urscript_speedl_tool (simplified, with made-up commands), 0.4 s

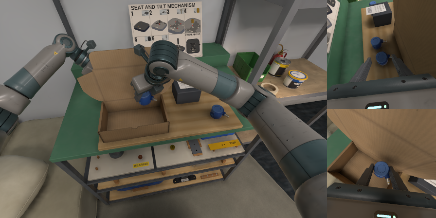R -79 412 466, -30 85 43, 81 0 58, 54. L -209 448 590, 65 75 8, 12 0 -99, 73. Base. Camera 553, 0 73 69, 100 0 0

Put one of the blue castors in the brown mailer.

right: speedl(in_tool([-0.077, 0.002, 0.127, 0.00, 0.00, 0.00]), a=5)
right: rq_move(175)
left: speedl(in_tool([-0.009, -0.003, 0.070, 0.00, 0.00, 0.00]), a=5)
left: rq_move(109)
set_base([0.000, 0.000, 0.000])
